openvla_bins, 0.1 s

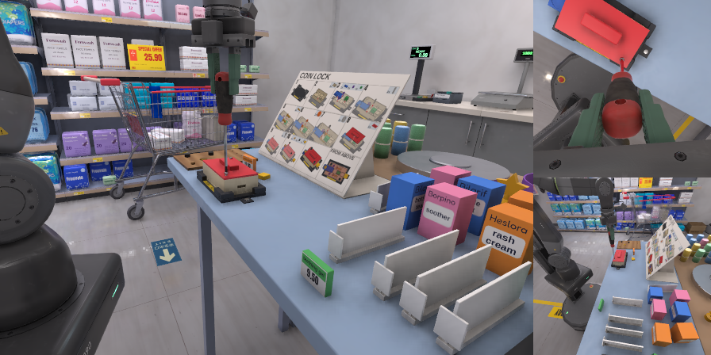R -82 -174 598, -2 94 34, 90 17 -41, 31. Base. Camera 266, 3 -94 -33

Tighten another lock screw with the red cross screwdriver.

128 128 128 129 94 116 0 128 128 128
